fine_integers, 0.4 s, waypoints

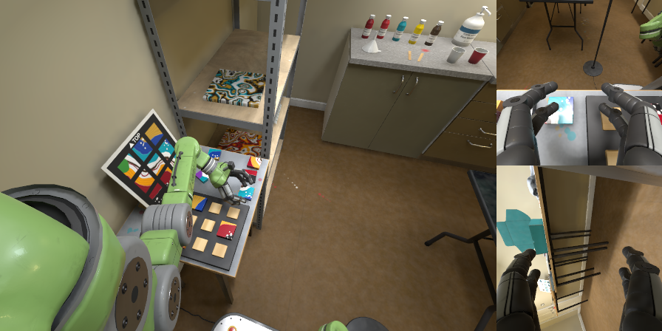R -13 -261 740, -90 -26 -36, 35 10 -93, 126, tips 18 -74 147, 18 74 147, -18 74 147, -18 -74 147. L 529 203 927, 3 -76 -65, -100 -5 1, 65, tips 18 41 147, 18 -41 146, -18 -41 146, -18 41 147. Base. Head 20 51. Camera 104 28 1655, 59 22 -78, 35 -94 0
-1304,-26104,74039,-12898,-17138,11729,12610,1844,-7384,14667,1842,7366,14673,-1842,7366,14673,-1842,-7366,14673,52869,20344,92651,17620,-16660,7999,6535,1842,4074,14668,1842,-4061,14641,-1842,-4101,14612,-1842,4083,14676,0,0,0,3556,8916

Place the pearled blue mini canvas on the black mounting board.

-1350,-26114,74032,-12893,-17143,11719,12610,1844,-7381,14669,1842,7362,14675,-1842,7362,14675,-1842,-7362,14675,56922,20174,91308,18012,-16447,8159,6574,1842,4089,14669,1842,-4091,14643,-1842,-4131,14614,-1842,4076,14671,-7,6,-2,3529,8919
